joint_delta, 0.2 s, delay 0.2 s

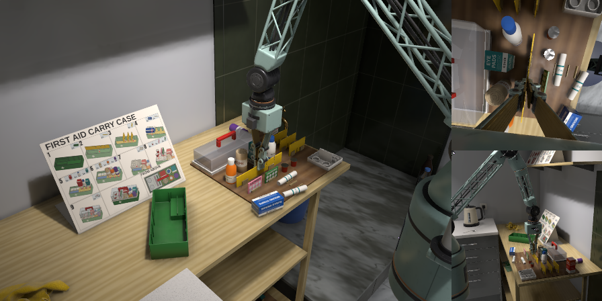R joints -10 41 122 0 17 -80, 659 111 61, 0 0 -100, -100 0 0, 2. Torso joints 165. Camera -123 1015 847, 62 -58 -52, -69 -73 0

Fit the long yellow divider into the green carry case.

R495435488504576521498
